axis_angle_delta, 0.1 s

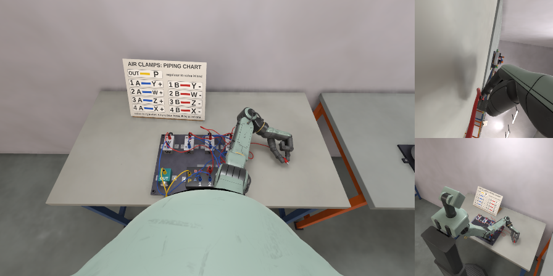R 503 -356 48, -82 -29 -50, 32 -95 3, 1, tips 19 42 149, 22 70 151, 8 54 76, -13 52 68. Base. Head 0 56. Camera 101 0 811, 56 0 -83, 0 -100 0

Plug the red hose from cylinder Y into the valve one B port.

position: 0.1 0.0 0.4; rotation: 0.00 -0.01 1.00 0.5; gripper: 0.0; thumb: 0.2 1.1 -0.3; index: 0.1 -1.3 -0.4; middle: 0.0 -0.1 0.0; ring: 0.0 -0.1 0.0
base: 0.0 0.0 0.0
